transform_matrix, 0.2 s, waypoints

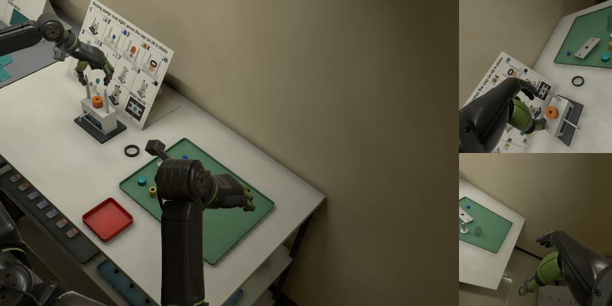R 418 -324 1227, 0 0 -100, 100 0 0, 96, tips 15 -12 123, 21 106 124, 4 106 125, -13 107 122, -28 104 102. L 548 403 999, 0 0 -100, -90 44 0, 51, tips 15 -14 125, 24 -79 126, 6 -80 125, -10 -40 66, -22 -39 60. Base. Camera 9 -709 2017, 50 46 -74, 75 -65 11
right matrix: 0.001 1.000 -0.002 0.418 1.000 -0.001 0.001 -0.324 0.001 -0.002 -1.000 1.227; gripper: 0.096; thumb: 0.015 -0.012 0.123; index: 0.021 0.106 0.124; middle: 0.004 0.106 0.125; ring: -0.013 0.107 0.122; little: -0.028 0.104 0.102
left matrix: -0.441 -0.898 0.002 0.548 -0.898 0.441 0.005 0.403 -0.005 0.001 -1.000 0.999; gripper: 0.051; thumb: 0.015 -0.014 0.125; index: 0.024 -0.079 0.126; middle: 0.006 -0.080 0.125; ring: -0.010 -0.040 0.066; little: -0.022 -0.039 0.060
base: 0.000 0.000 0.000

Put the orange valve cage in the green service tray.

right matrix: 0.001 1.000 -0.003 0.418 1.000 -0.001 0.001 -0.324 0.001 -0.003 -1.000 1.227
left matrix: -0.440 -0.898 0.000 0.548 -0.898 0.440 0.002 0.404 -0.002 0.000 -1.000 0.958; gripper: 0.044; thumb: 0.015 -0.017 0.125; index: 0.024 -0.076 0.126; middle: 0.006 -0.077 0.125; little: -0.021 -0.039 0.060
